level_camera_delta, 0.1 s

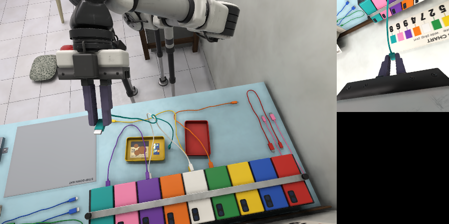R -142 325 148, -2 63 -78, 100 0 -2, 15. Base. Camera 795, -4 90 44, 100 5 0

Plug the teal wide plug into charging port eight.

R507515498502499500485 B500500500
